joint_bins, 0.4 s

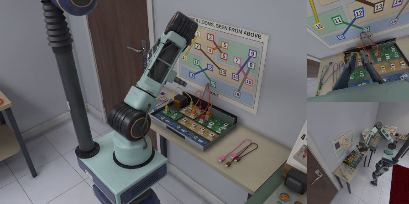R joints -1 47 51 115 -114 59 -55, 568 291 228, 75 0 -67, 0 -100 0, 20. Torso joints 444. Base. Camera -390 -656 991, 52 65 -55, 75 -66 -6

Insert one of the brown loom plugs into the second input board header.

128 128 128 128 128 128 128 37 128 129 85 128
